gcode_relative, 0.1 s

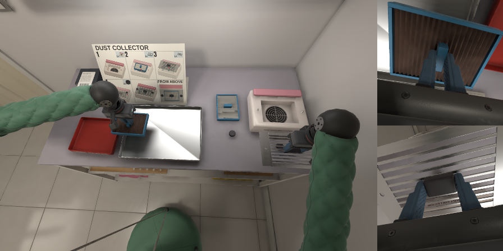R 716 -301 149, 0 0 -100, -42 91 0, 43. L 523 351 114, 0 0 -100, -40 92 0, 13. Base. Camera 383 -77 775, 34 25 -91, 49 -87 -6

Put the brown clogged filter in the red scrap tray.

T1 G91 G1 X0.0 Y0.0 Z0.0 A0.0 B0.0 C0.0 S33.3
T2 G91 G1 X-14.2 Y20.8 Z-2.1 A0.0 B0.0 C0.0 S0.3
